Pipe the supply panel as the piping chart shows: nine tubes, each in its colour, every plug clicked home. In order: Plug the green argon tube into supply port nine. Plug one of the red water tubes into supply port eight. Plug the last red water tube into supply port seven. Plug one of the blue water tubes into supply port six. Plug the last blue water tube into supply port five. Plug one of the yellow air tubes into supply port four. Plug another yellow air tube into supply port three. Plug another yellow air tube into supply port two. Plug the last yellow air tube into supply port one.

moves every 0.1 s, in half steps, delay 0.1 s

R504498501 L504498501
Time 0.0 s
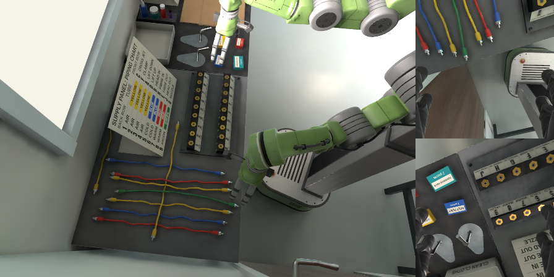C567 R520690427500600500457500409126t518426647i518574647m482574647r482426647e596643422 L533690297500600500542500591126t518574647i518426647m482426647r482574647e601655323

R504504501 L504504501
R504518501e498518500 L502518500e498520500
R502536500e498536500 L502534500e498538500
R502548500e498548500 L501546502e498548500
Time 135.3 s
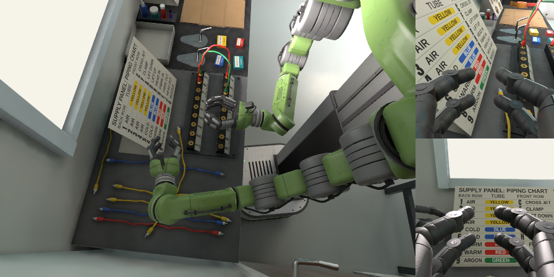C567 R503687354401493513513496599022t519481647i518519647m482519647r482481647e588694419 L466704332489534594599501511022t518519647i518481646m482481647r482519647e548691286

R484488499499500501500 L490500488490504505500
R469478498497500503500 L481500477482510508500
R459472497496500504500 L475498468475514509500
R455470499495500506500 L473502464471514511500
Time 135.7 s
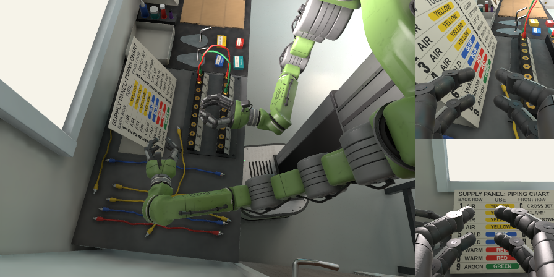C567 R499684353401492513513497599022t519481647i518519647m482519647r482481647e590695417 L463705329492541591600506506022t518519647i518481646m482481647r482519647e545689285

R458470501495498506500 L476504461468514514500
R461474504493496504500 L478506460466514512500
R465478505493494504500 L480508457466516512500
R466480507495494506500 L483512457468516514500
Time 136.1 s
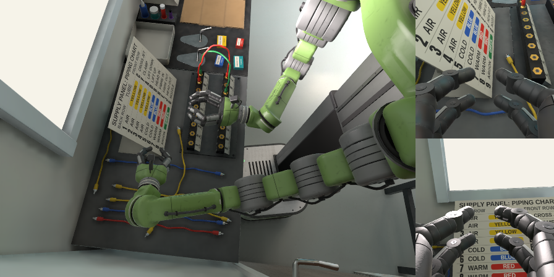C567 R489678353401489512512502599022t519481647i518519647m482519647r482481647e592696411 L458707320497560580599514493022t518519647i518481646m482481647r482519647e536682283

R471482508496494504500 L486516454469516512500
R473484508494494503500 L489518451468516511500
R476488508494492503500 L493518446466516510500
R478488509497492503500 L497520445466516510500
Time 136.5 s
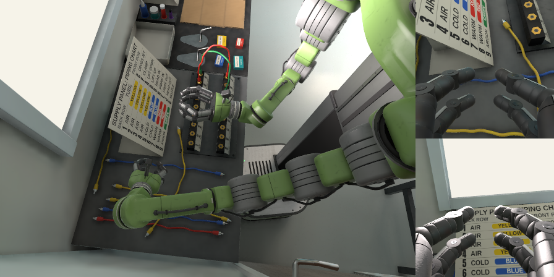C567 R483675355401487508508506600022t519481647i518519647m482519647r482481647e593696408 L455711309500576565596519478022t518519647i518481646m482481647r482519647e530677282

R479490511497494503500 L500520442466516510500
R480490509496494502500 L501520441468516508500
R482492508497492500500 L501522435466518507500
R482492508497494500500 L502524431466518507500
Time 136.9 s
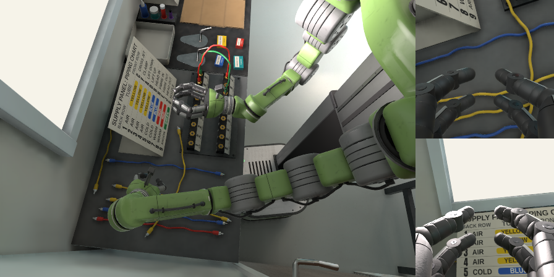C567 R478673356401486504502509600022t519481647i518519647m482519647r482481647e595696406 L454716296502589545591517462022t518519647i518481646m482481647r482519647e528675281

R483492506499494501500 L503526426468518505500
R485494508499494501500 L503528423468516505500
R485494508499494499500 L503528421466516504500
R485494508499494499500 L503528418466518504500
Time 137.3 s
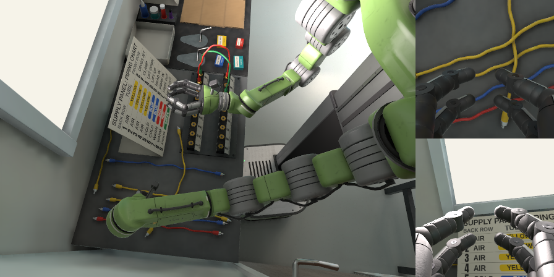C567 R473672358401485500498510599022t519481647i518519647m482519647r482481647e596696404 L455722279503597523585510448022t518519647i518481646m482481647r482519647e527675280

R487496505 L502526428472516504500
R492498503 L502520442479512502500
R497498503500498500500 L502510469486506500500
L501502490
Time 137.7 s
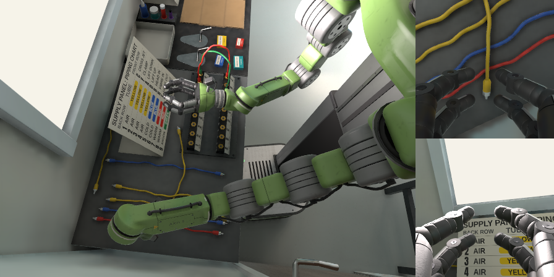C567 R471671358401486497496511599022t519481647i518519647m482519647r482481647e596696402 L455728265504600506579501438022t518519647i518481646m482481647r482519647e527676279

hold
L503498503
hold
hold
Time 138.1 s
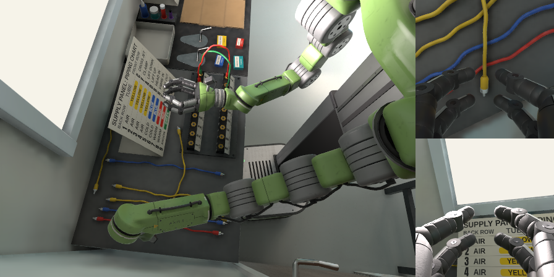C567 R471671359401486497495510599022t519481647i518519647m482519647r482481647e596696402 L455728264503600504579500438022t518519647i518481646m482481647r482519647e527676279

L501528501
L501554501501498501500
L504558501
L503544500
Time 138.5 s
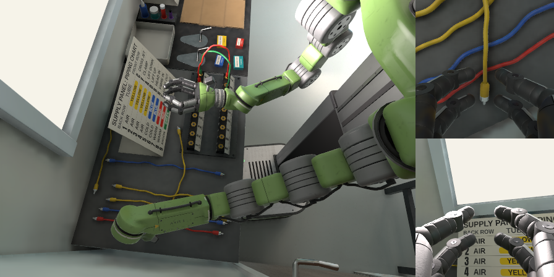C567 R471671358401486497495510599022t519481647i518519647m482519647r482481647e596696402 L455735265503600505579500439022t518519647i518481646m482481647r482519647e528677279

L503532500
L501520501
L503512503
Lt500498501i500502500m500503500r500496500
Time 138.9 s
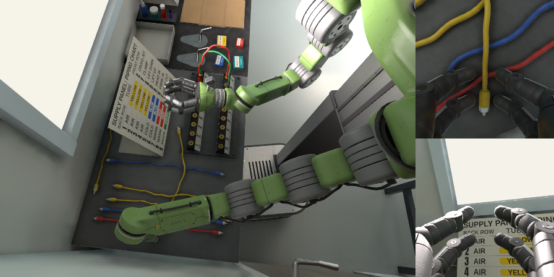C567 R471671359401486497495511599022t519481647i518519647m482519647r482481647e596696402 L455740264503600504579500439022t519519646i518481646m482481647r482519647e528677279

Lt500497501i500505500m500505500r500494500
Lt500502501m500505500
Li500505500m500505500r500494500
Li500505500m500505500r500494500
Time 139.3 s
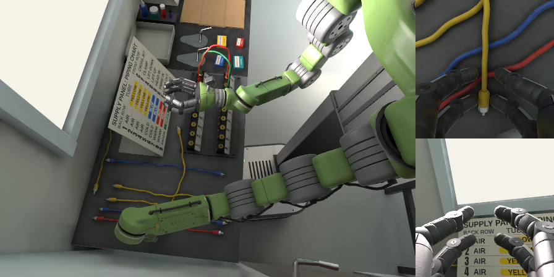C567 R471671359401486497495511599022t519481647i518519647m482519647r482481647e596696402 L455740264503600504579500439017t519519646i518485647m482485647r482514647e528677279

Li500505500m500505500r500494500
Li500505500m500501500r500499499
Li500505500m500500499
Li500505500
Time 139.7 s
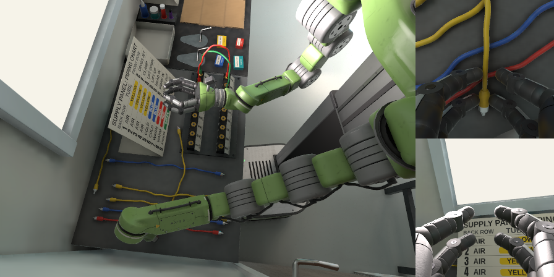C567 R471671359401486497495511599022t519481647i518519647m482519647r482481647e596696402 L455740264503600504579500439013t519520646i518490647m482486648r482513648e528677279

Li500506500
Li500506500
Li500506500
Lt500497500i500506497m500506498r500493498
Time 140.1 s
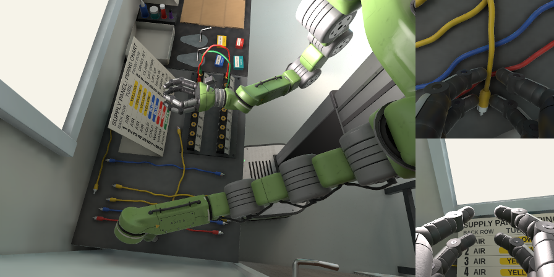C567 R471671359401486497495511599022t519481647i518519647m482519647r482481647e596696402 L455740264503600504579500439008t519520646i518495647m482486647r482513647e527677279

Lt500486495i500520487m500522490r500477489
Lt500474487i500534473m500537477r500462476
L503510503t500466481i500541463m500546465r500453464
Lm500544466
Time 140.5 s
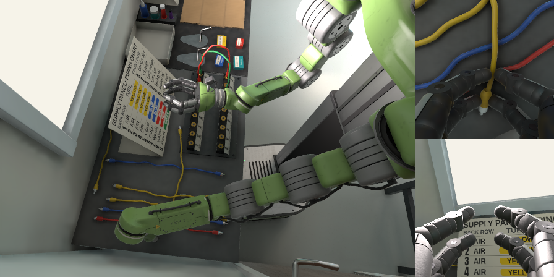C567 R471671358401486497495510599022t519481647i518519647m482519647r482481647e596696402 L455740264503600504579500439001t519517645i518500645m482490645r482512646e528677279

Lt499468482i500540464
Lm500542468
hold
hold
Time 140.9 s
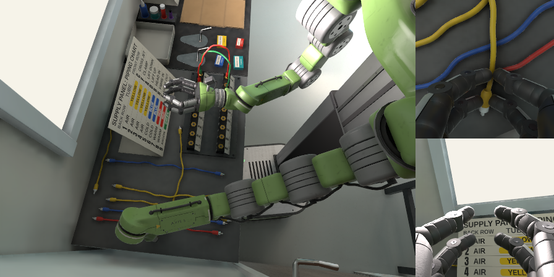C567 R471671359401486497495511599022t519481647i518519647m482519647r482481647e596696402 L455740264503600504579500439000t519516645i518501644m482491644r482512646e528677279

hold
hold
R500500500
hold
hold
R500500500
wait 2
L503502503
L503494503
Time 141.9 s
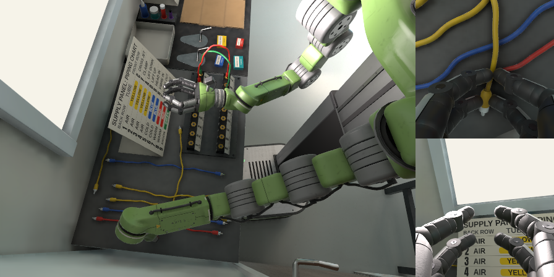C567 R471671359401486497495511599022t519481647i518519647m482519647r482481647e596696401 L455740264503600504579500439000t519516645i518501644m482491645r482512646e528677279

L501482501
L501468501
L504458501
L504460501
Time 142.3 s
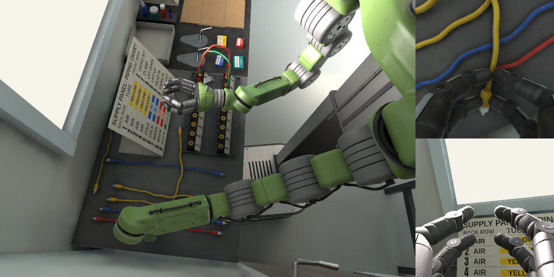C567 R470671358401486497495510599022t519481647i518519647m482519647r482481647e596696402 L455736265503600505579501439000t519516645i518501644m482491645r482512646e528678279

L503474500
hold
hold
hold
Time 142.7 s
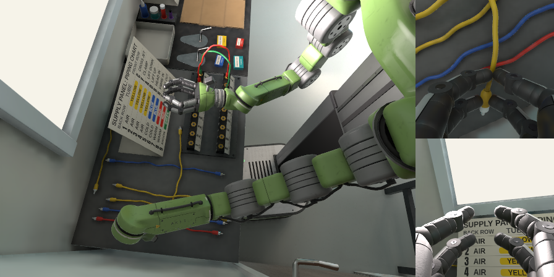C567 R471671358401486497495510599022t519481647i518519647m482519647r482481647e596696402 L455732265503600505579501439000t519516645i518501644m482491645r482512646e528677279

L501498501
hold
hold
R504498501
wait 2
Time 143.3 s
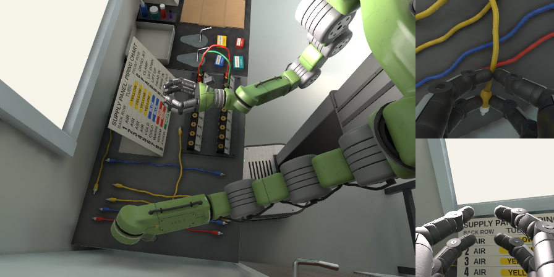C567 R471671358401486497495510599022t519481647i518519647m482519647r482481647e596696402 L455732265503600505579501439000t519516645i518501644m482491645r482512646e528677279

hold
hold
hold
hold
hold
hold
hold
hold
hold
hold
hold
hold
Lr500453464
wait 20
R499500501 L502490489502494510500
R494502500 L504480479505488521500
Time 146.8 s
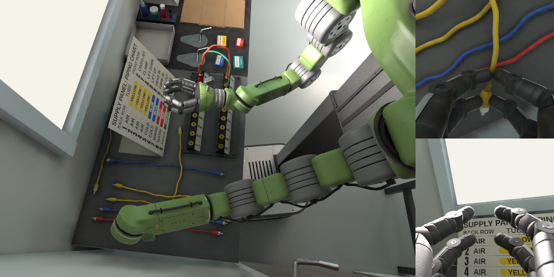C567 R471671358401486497495510599022t519481647i518519647m482519647r482481647e596696402 L455732265503600505579501439000t519516645i518501644m482491645r482512646e528677279

R493502499 L508472471509484528500
R493500499 L510464471512482531500
R494498500500498500500 L509460478515480531500
R493498502 L508458491516478529500
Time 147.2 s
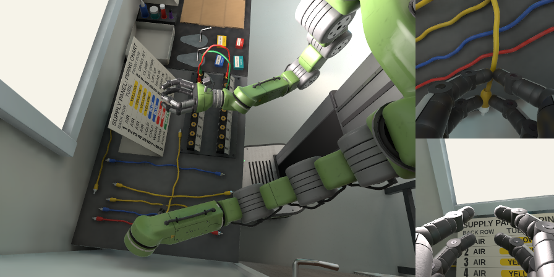C567 R469672358401486497495510599022t519481647i518519647m482519647r482481647e595696401 L455727260484598509583519448000t519516645i518501644m482491645r482512646e537683276

R494500503 L507456507519478526500
R496500502 L505454521522478523500e534524502
R499498501501500499500 L507452531525476520500e531522505
R499498501 L508452535526476519500e531520508
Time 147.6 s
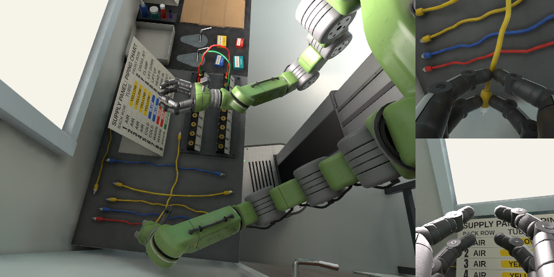C567 R467672358401486496494510599022t519481647i518519647m482519647r482481647e594697400 L456717260463591518584541466000t519516645i518501644m482491645r482512646e546689276

R500498503 L507450534527478518500e529514508
R500498503 L508452532530480517500e527512506
R499498501 L506452525532482516500e526510502
R499498501 L506452520532482516500e524510501
